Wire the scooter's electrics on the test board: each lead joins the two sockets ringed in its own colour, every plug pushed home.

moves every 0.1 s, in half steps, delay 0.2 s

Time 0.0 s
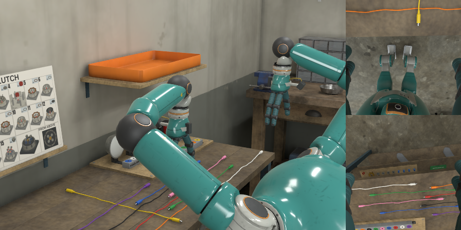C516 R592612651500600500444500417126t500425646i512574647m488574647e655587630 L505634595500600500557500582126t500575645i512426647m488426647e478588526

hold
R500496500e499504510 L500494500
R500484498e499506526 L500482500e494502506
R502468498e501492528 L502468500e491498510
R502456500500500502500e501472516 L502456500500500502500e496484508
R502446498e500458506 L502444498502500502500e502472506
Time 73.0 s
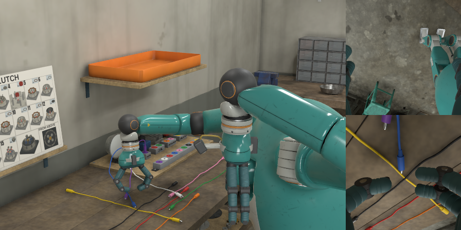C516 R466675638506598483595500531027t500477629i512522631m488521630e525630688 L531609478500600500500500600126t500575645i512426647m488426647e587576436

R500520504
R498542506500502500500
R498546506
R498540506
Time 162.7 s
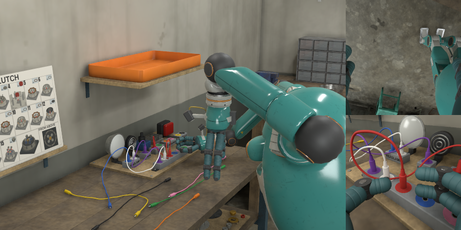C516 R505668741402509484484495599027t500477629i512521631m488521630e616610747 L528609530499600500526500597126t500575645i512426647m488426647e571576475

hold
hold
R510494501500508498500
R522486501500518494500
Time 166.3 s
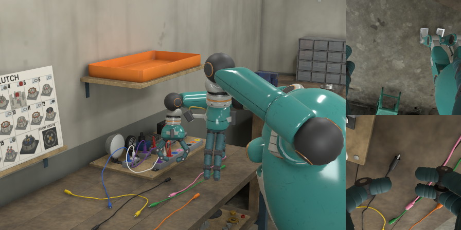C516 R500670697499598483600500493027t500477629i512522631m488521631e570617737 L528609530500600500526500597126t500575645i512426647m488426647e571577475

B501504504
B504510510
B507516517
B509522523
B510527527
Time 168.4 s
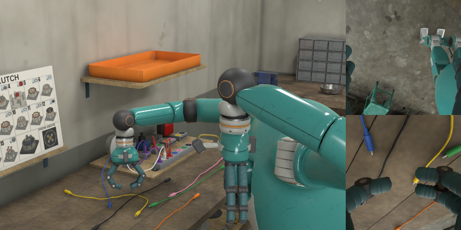C516 R461670632503598483598500519027t500477629i512522631m488521631e518617689 L531609478499600500500500600126t500575645i512426647m488426647e587577436

R445518521
R447516519
R455512516
R465510512
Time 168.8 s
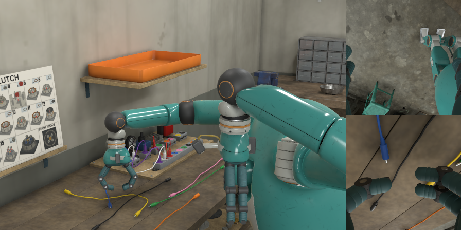C516 R451673635504598483598499519027t500477629i512522631m488521631e513619683 L530609478500600500500500600126t500575645i512426647m488426647e587577436

R480506507502500502500
R494502502
hold
hold
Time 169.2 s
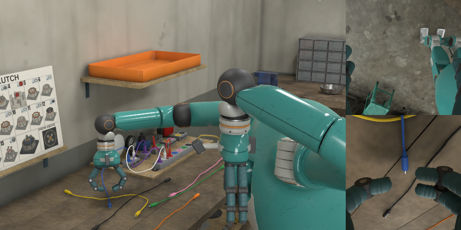C516 R445675637503598483598500519027t500477629i512522631m488521631e510619680 L530609478500600500500500600126t500575645i512426647m488426647e587577436

hold
hold
R504522502
R506544504
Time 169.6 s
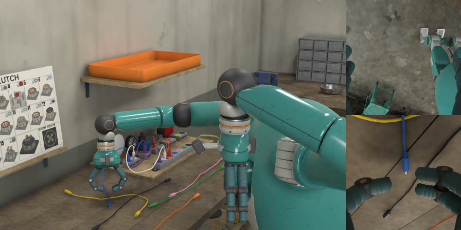C516 R445675637503599483598500519027t500477629i512522631m488521631e510619680 L530609478500600500500500600126t500575645i512426647m488426647e587577436

R506548504
R506540504
R504534502
R502526500
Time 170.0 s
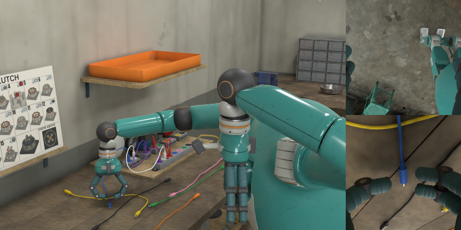C516 R446684638503599483598500519027t500477629i512522631m488521631e512624680 L530609478500600500500500600126t500575645i512426647m488426647e587577436

R500520500
R500514500
R500508500
Ri500500501
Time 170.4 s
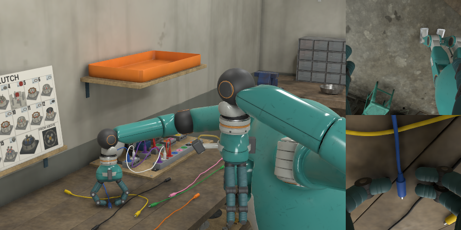C516 R446688638503599483598500519027t500477629i512522630m488521631e512626680 L531609478499600500500500600126t500575645i512426647m488426647e587577436

hold
Ri500500502
Rt500504501i500497502m500495500
Rt500505500i500496501
Rm500495499
R498504500t500503500i500496502m500495500
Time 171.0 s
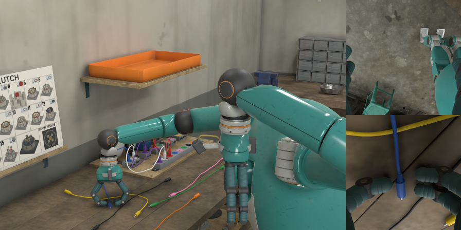C516 R447689638503599483598500519021t500480630i512519629m488518631e512626680 L531609478500600500500500600126t500575645i512426647m488426647e587577436

Rt500503500i500497502m500495500
Rt500503500i500497502m500495500
Rt500503500i500496501m500495500
Rt500504500m500495500
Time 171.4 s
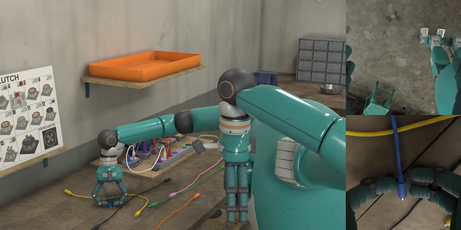C516 R446689638503599483598500519013t500484630i512515629m488513631e512626680 L531609478499600500500500600126t500575645i512426647m488426647e587577436

Rt500504500i500496501m500495500
Rt500498500m500500499
Ri500496501m500501499
Ri500496501
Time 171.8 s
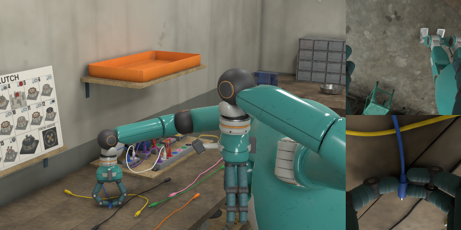C516 R446688638503599483598500519007t500486630i512511629m488510631e512626680 L531609478499600500500500600126t500575645i512426647m488426647e587577436

hold
Ri500496501
hold
Rt500502500i500501501
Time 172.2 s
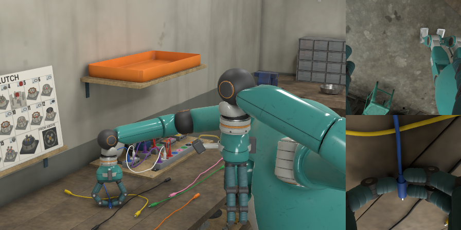C516 R446689638503599483598500519008t500484630i512507629m488511630e512626680 L531609478499600500500500600126t500575645i512426647m488426647e587577436

Rt500510495i500496498m500494497
Rt500517490i500490494m500487493
Rt500521485i500485490m500483489
R500498500
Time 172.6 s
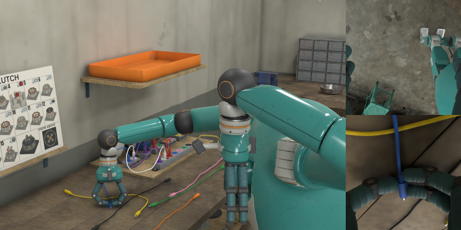C516 R446689638503599483598500519004t500487628i512507629m488510630e512626680 L531609478500600500500500600126t500575645i512426647m488426647e587577436

R500490500i500484491m500483489
R498482500t500518487i500485492m500484490
R498478500t500515490i500487493m500486492
R500476500t500515491i500488494m500487493
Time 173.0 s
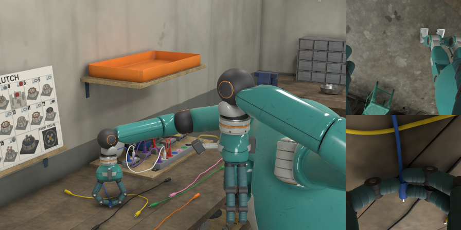C516 R446687638503599483598500519003t500488629i512506629m488510630e512625680 L530609478500600500500500600126t500575645i512426647m488426647e587577436

R500474500i500488493
R500484500m500486493
hold
hold
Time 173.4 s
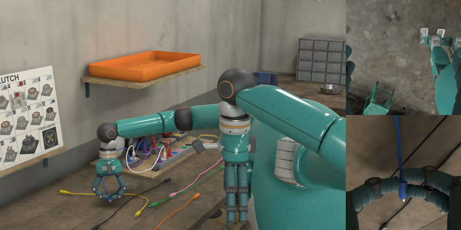C516 R446682638503599483598500519003t500488629i512507630m488510631e512623681 L530609478499600500500500600126t500575645i512426647m488426647e587577436

hold
hold
R516486491
R533470480
